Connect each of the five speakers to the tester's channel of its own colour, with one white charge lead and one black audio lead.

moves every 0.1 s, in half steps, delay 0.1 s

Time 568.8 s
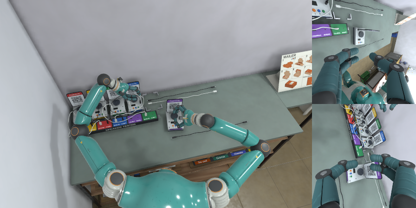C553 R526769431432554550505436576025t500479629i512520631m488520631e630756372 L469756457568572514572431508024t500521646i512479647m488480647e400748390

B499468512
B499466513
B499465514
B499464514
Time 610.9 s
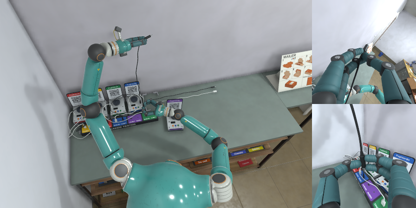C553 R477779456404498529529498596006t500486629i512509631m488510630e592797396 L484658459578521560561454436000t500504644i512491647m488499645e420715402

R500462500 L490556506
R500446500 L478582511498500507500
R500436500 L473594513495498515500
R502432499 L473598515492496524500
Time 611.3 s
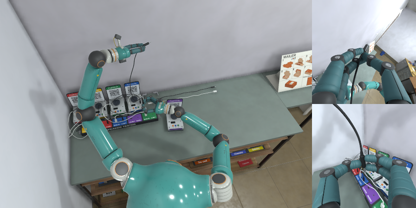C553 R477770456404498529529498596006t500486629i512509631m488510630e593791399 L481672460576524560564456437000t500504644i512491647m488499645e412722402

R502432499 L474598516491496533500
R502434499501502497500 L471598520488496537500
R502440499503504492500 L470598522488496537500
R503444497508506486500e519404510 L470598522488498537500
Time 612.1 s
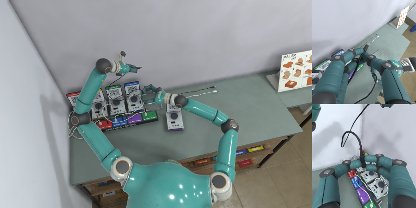C553 R478743455407509535534485593006t500486629i512509631m488510630e598757403 L467716469550567556582484445000t500504644i512491647m488499645e404731399

R511512489511508479500 L468598523486500535500
R510530492512506480500 L471596524486500535500
R507542495512506480500 L471596524485500534500
R502546495511506479500 L469596525483502534500
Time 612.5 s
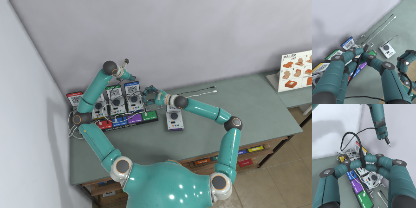C553 R480747453411520541535472589006t500486629i512509631m488510630e600749402 L460738474530583547584501446000t500503644i512491647m488499645e404735401

R500548496510506477500 L468596523483502534500
R500546496511504479500 L470596522483502534500
R501546497511502479500 L469598525483502532500
R501548497510504477500 L471598524481502533500
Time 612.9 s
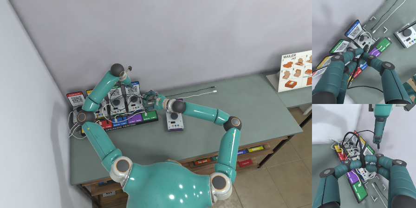C553 R481757452417530547533459585006t500486629i512509631m488510630e599749402 L452760479508593536581515443000t500503644i512491647m488499645e407739405

R501546497508504477500 L471598524481502533500
R501546497508502477500 L469598525480502531500e532520526
R499546498508502477500 L469600525480502531500
R499546498508502477500 L471596524480502531500
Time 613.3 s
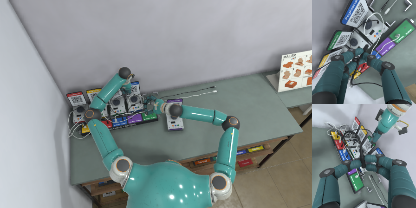C553 R481768452424541551526448581006t500486629i512509631m488510630e597749403 L445782484485597521575525439000t500503644i512491647m488499645e413744412

R500548500508502477500e482490505 L473600523479502529500
R500546500508502476500 L473600523480502527500
R499544498506500476500 L472596522483504524500
R499536498505500481500 L478578515491502514500
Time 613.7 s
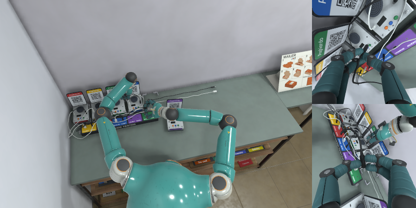C553 R481779452433550555517439577006t500486629i512509631m488510630e593747404 L438804489465593506568530433000t500503644i512491647m488499645e424752419

R500526500504500488500 L487558509
R500512500502500493500 L495528504
R500504500501500497500
L500500500
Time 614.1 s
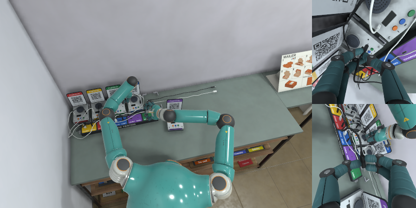C553 R481784452438555556512436576006t500486629i512509631m488510630e590747404 L435814491461592503566531432000t500503644i512491647m488499645e428759421

hold
L500500500
hold
hold
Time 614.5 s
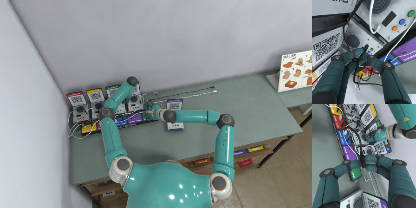C553 R481784452438554556512436576006t500486629i512509631m488510630e590747404 L435814491461592504566531432000t500503644i512491647m488499645e428759421

hold
hold
L495512504501500497500
L488524507503500497500
L489526504
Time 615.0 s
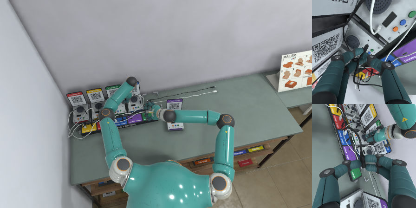C553 R481784452438554556512436576006t500486629i512509631m488510630e590747404 L435816492462593504567530432000t500503644i512491647m488499645e428759421

L496520501
L503514501
L502508499
L500504500
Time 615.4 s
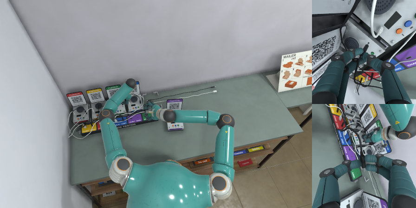C553 R481784452438554556512436576006t500486629i512509631m488510630e590747404 L434820492463593505567531432000t500503644i512491647m488499645e428761421

hold
hold
hold
L499506498
L497512497501500502500
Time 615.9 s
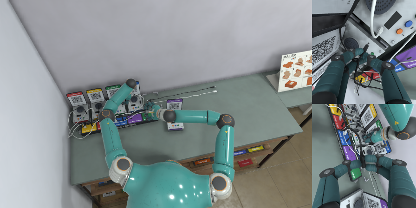C553 R481784452438554556512436576006t500486629i512509631m488510630e590747404 L434821492463593505567531432000t500503644i512491647m488499645e427761421

L497512497
L497510499
L498512501
L500514500
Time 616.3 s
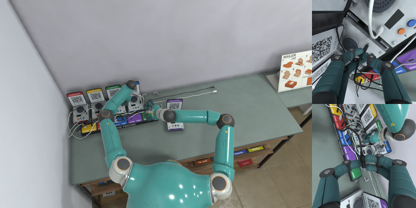C553 R481784452438554556512436576006t500486629i512509631m488510630e590747404 L433823492462592505567532433000t500503644i512490647m488499645e427763420

R500500500 L500512500
hold
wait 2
L500508500
L500512500
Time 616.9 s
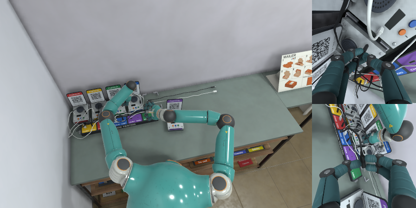C553 R481784452438554556512436576006t500486629i512509631m488510630e590747404 L433824492462592505567532433000t500503644i512490647m488499645e427763420

L501514497
L501516497
L499518498
L499520498
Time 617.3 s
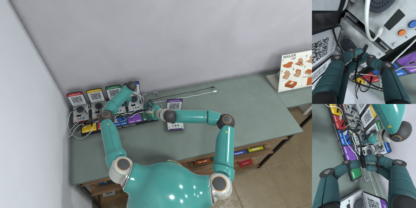C553 R481784451438554556512436576006t500486629i512509631m488510630e590747404 L433825492462592506567532433000t500503644i512490647m488499645e427764420

L499516498
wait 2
L499508498
L500504500
L500500500
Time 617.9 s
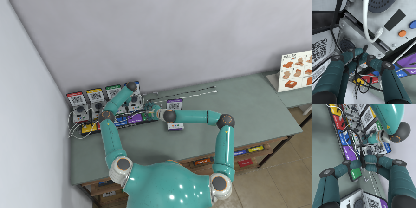C553 R481784451438554556512436576006t500486629i512509631m488510630e590747404 L433826492462592506567532433000t500503644i512490647m488499645e427764420

L502496499498500501500
hold
L500496500
hold
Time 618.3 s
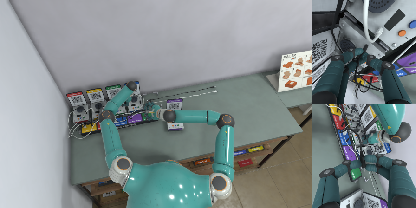C553 R481784452438554556512436576006t500486629i512509631m488510630e590747404 L434826492461592505567532432000t500503644i512490647m488499645e427764420

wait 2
L502502499
L501506497t500482490m500513493
L499506498t500490494i500512494m500505496
Lt500506499i500499498m500492500
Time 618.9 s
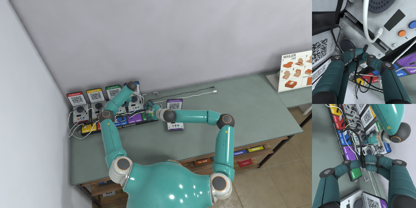C553 R481783452438554556512436576006t500486629i512509631m488510630e590747404 L434826492461592505567532433000t500503644i512490647m488499645e427764420

Lt500517501i500491499m500482501
Lt500519502i500490500m500482502
Li500490500
Lt500506501i500495501
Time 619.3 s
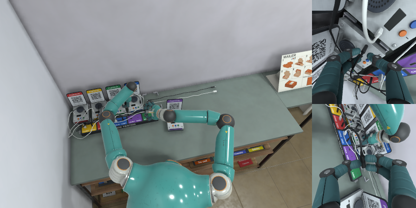C553 R481784452438554556512436576006t500486629i512509631m488510630e590747404 L433826491461592505567532432017t500518645i512483646m488484646e427764420

Lm500498500
hold
Li500501500
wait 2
R503500501 L503492501
R506500504 L505480502
R508500505 L511470506
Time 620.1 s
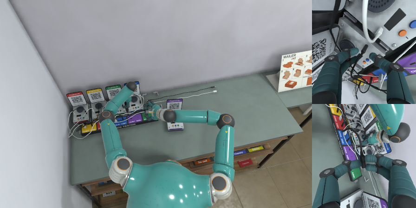C553 R481784452438554556512436576006t500486629i512509631m488510630e590747404 L433826492461592505567532432024t500522646i512480647m488480647e427764420

R511502506 L515462511
R511502506 L524460517
R511500506 L529456519t500497500i500503500m500503500
R511500506 L532446516t500494498i500504499m500504499
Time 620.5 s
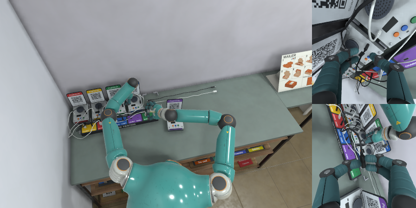C553 R483784453438554556512436576006t500486629i512509631m488510630e592747404 L437818494462592505567531432024t500522646i512480647m488480647e432761422

R511500506 L527436509t500497500i500503500m500502500
R511500506 L521436498504494488500t500493498i500505499m500505499
R511500506 L519442488506486476500t500501500i500499500m500499500
R508500505 L518448480506482470500t500501500i500499500m500499500
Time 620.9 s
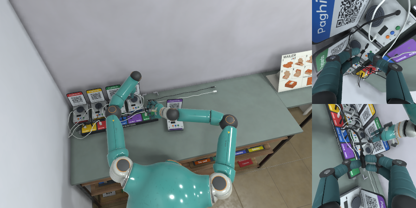C553 R486784455438554556512436576006t500486629i512509631m488510630e594747403 L443805496465593506569530434016t500517645i512483646m488483646e437754423

R510500505 L521452477507480467500t500503501i500499500m500498500
R511500506 L525456475505480468500
R511502506 L529458474503480469500
R511502506 L530462473501480470500
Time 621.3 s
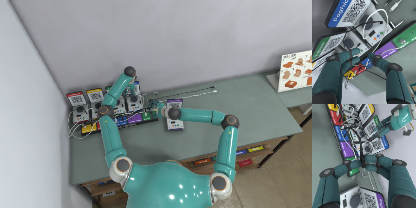C553 R488784456437554556512436576006t500486629i512509631m488510630e596747403 L449793490489599506584512447018t500518645i512483646m488483646e426750419

R511500506 L530464471501480470500
R511500506 L531466469500482468500
R511500506 L531468469499482468500
R511500506 L533468470497480469500
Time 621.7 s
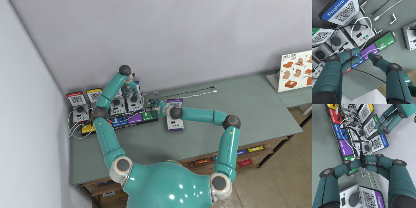C553 R490784457438554556512436576006t500486629i512509631m488510630e598747402 L456786485509599507591495459018t500518645i512483646m488483646e419749416

R511500506 L535470469496480467500
R511500506 L536472467496482467500
R511500506 L534476466494482468500
R511500506 L536476465492482469500
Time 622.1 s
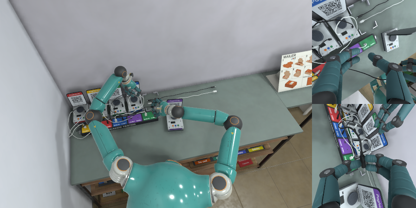C553 R493784459438554556512436576006t500486629i512509631m488510630e599747402 L464779477531595508592472473018t500518645i512483646m488483646e412750412

R511500506 L538478466491484467500
R509500507 L538480464490484468500
R509500507 L538484464490484468500
R511500506 L539488461488486468500
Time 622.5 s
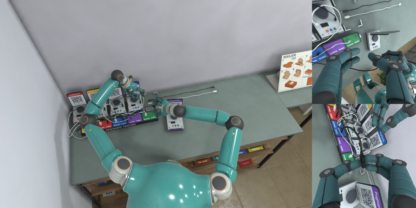C553 R495784460437554556512436575006t500486629i512509631m488510630e601746401 L474773468554584508584447489018t500518645i512483646m488483646e404753406

R511500506 L539492461488486470500
R508500505 L534498466492490479500
R506500504 L529504470496496489500
L516506481
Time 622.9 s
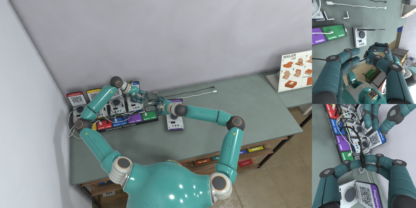C553 R497784461438554556512436575006t500486629i512509631m488510630e602746401 L481771461567574508574432500018t500518645i512483646m488483646e399755402

L506504493499500498500
hold
hold
L519510504512506508500
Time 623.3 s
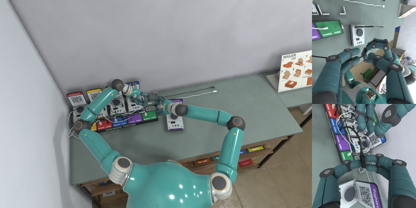C553 R498784462438554556512436575006t500486629i512509631m488510630e603746400 L484772459569572507572431501018t500518645i512483646m488483646e398756401

Ri500495497 L536520505525512516500
L536518503531516518500
L523512500529514519500
L513510489523510515500
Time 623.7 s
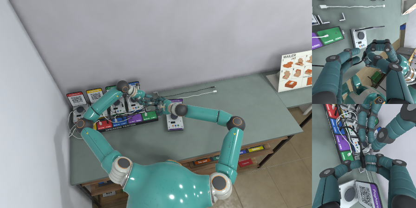C553 R498784462438554556512436575006t500486629i512509630m488510630e603746400 L489775460563577514578439486018t500518645i512483646m488483646e401756404

L509512479517508511500
L508514477508504505500
L510512481
L509508490500500500500
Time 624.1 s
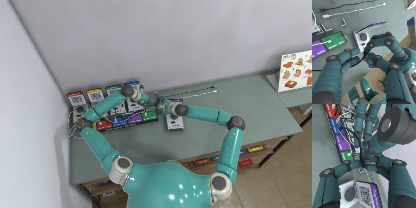C553 R498784462438554556512435575006t500486629i512509630m488510630e603746400 L491778456557580520582448473018t500518645i512483646m488483646e401755403

L507506497
hold
hold
Lt500496500i500503500m500503500
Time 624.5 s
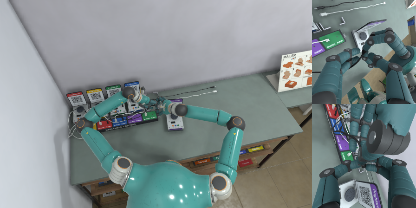C553 R498784462438554556512436575006t500486629i512509630m488510630e603746400 L493780455557580520582449473018t500518645i512483646m488483646e401756404

Lt500495500i500504500m500504500
hold
Lt500495500i500504500m500504500
Lt500495500i500504500m500504500
Li500504500m500504500
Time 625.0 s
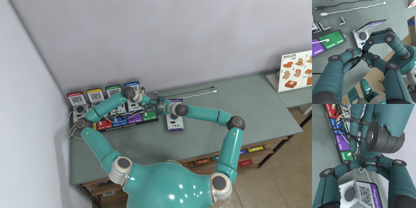C553 R498784462438554556512436575006t500486629i512508630m488510630e603746400 L493780455557580520582449473008t500512645i512487646m488487646e401756404

Lt500495500i500504500m500504500
Lt500495500i500504500m500504500
Li500504500m500505500
Lt500501500i500499500m500505500
Lt500501500m500505500
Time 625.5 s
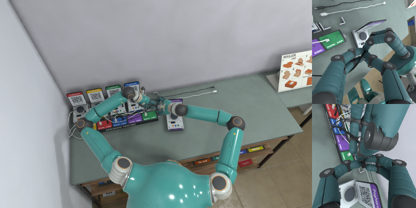C553 R498784462438554556512436575006t500486629i512508630m488510630e603746400 L493780455557580520581448473000t500507646i512491647m488491647e401756404

Lm500505500
Lm500505500
Lt500498500i500501500m500501500
Lt500491496i500507498m500505497
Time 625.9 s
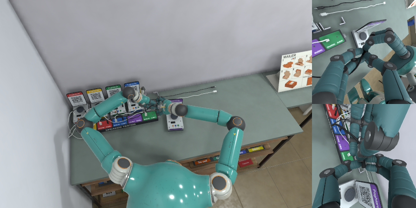C553 R498784462438554556512436575006t500486629i512508630m488510630e603746400 L493780455557580520582448473000t500508646i512490647m488496647e401756404

Lt500486493i500510496m500508495
Lt500489495i500508497m500507496
hold
Li500508497
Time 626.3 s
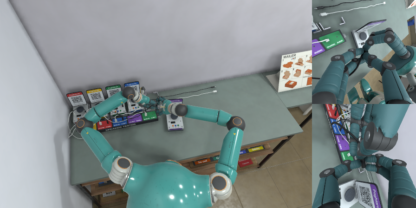C553 R498784462438554556512436575006t500486629i512508630m488510630e603746400 L493780455557580520582448473000t500506645i512492646m488498645e401756404

hold
Lt500490495m500506497
Rt500503498i500497499 Lt500489494i500509496m500507497
Rt500501500i500499500m500499500
Rt500499500i500501500m500501500
Rt500498500i500502500m500502500 Lt500488494i500510496m500508496
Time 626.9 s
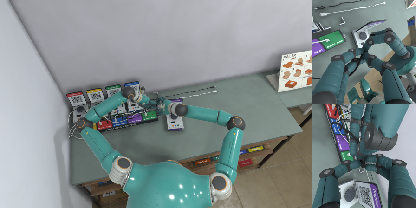C553 R498784462438554556512436575007t500486630i512509631m488510630e603746400 L493780455557580520582449474000t500505645i512492646m488498645e401756404

Rt500497500i500504500m500504500
Rt500496500i500505500m500505500
Rt500493500i500510500m500508500 Lt500487493i500511495
Rt500495500
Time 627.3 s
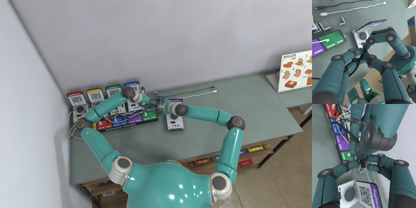C553 R498784462438554556512436575015t500482630i512513631m488514631e603746400 L493780455557580520582449474000t500505645i512492646m488499645e401756404

Rt500497500m500505500
hold
hold
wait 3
R528506500 L499514509501502504500
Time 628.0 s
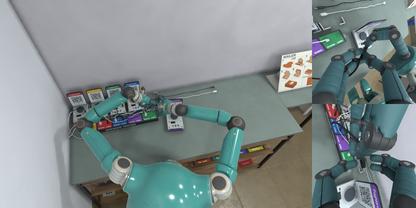C553 R498784462438554556512436575025t500478630i512520631m488520631e603746400 L493780455557580520582448473000t500505644i512492646m488498645e401756404

R558514499 L497530520502504510500
R582516490e568498465 L499534524502506521500
R596512478498500501500 L500530523503510529500
R600506464 L500528522502512533500
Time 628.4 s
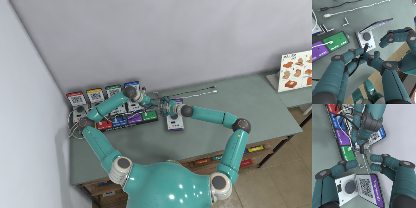C553 R511786460438554556512436575025t500478630i512520631m488520631e617746393 L492786459549585519586458470000t500505644i512492646m488498645e406757408

R595500453 L500530522500512534500
R590492444 L500530522500514532500
R582488440e570476420 L500530522498514533500
R563488448e554472428 L500530522498514533500
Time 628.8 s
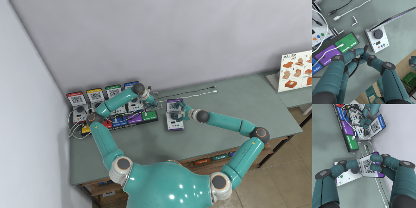C553 R530786451438554557513436575025t500478630i512520631m488520631e630745381 L492792463531594516589477461000t500505644i512492646m488498645e414756414

R542488460e534482448 L502532521498514533500
R522494479 L500534522498514533500
L499536520495514532500
L501528519495514532500
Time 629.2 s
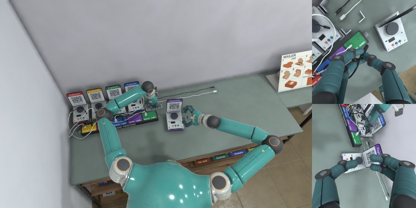C553 R540784442438554556513436576025t500478630i512520631m488520631e639741369 L491800468505599511587501451000t500505644i512492646m488498645e430756421

L500534517493514533500t500487493m500509496
L500534517493514531500
L500534517491514531500t500486492i500512494m500510495
L502536516491514531500
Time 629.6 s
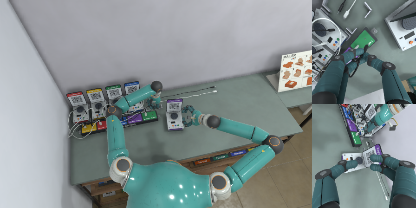C553 R540784442438554556513436576025t500478630i512520631m488520631e639741370 L491806472485599506580516442000t500505644i512492646m488499645e440756424

L503536514490514530500i500512495
L501534508492510523500
L500530504496506512500t500486493
L499518503498504505500
